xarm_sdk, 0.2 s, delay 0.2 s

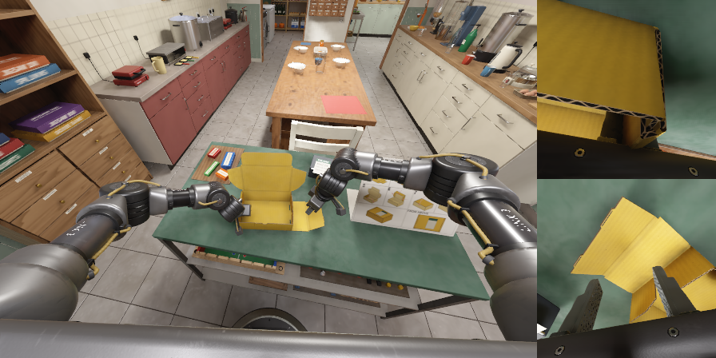R 554 -170 106, 20 10 -97, -77 63 -10, 61. L 574 144 22, 50 0 -87, 0 100 0, 9. Base. Head 2 49. Camera 122 2 755, 66 2 -75, 3 -100 0
right.set_servo_cartesian([554.3, -169.8, 105.8, -174.3, 11.7, -128.2])
right.set_gripper_position(469)
left.set_servo_cartesian([574.0, 143.9, 21.9, 180.0, 29.9, 179.9])
left.set_gripper_position(71)
base.move(0.0, 0.0, 0.0)
head.move(1.9, 48.5)

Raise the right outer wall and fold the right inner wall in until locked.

right.set_servo_cartesian([557.2, -205.6, 98.3, -175.7, 14.4, -147.1])
right.set_gripper_position(423)
left.set_servo_cartesian([574.1, 143.9, 3.9, 180.0, 30.0, 179.8])
left.set_gripper_position(59)
